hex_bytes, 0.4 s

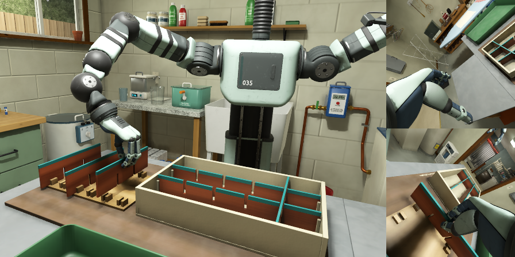R -152 250 623, 0 100 0, 96 0 -28, 2, tips 13 29 104, 18 43 106, 3 45 104, -11 40 103. L 456 21 564, 0 100 0, 16 0 99, 81, tips 13 10 103, 18 -89 104, 3 -89 105, -11 -90 102. Base. Camera 334, 1 25 97, 100 -3 0

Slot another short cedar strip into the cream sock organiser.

80B7FE583800800800FFF800800800800800800800800800800800800800800800800800800000800800800800800800800800800800800800800800800
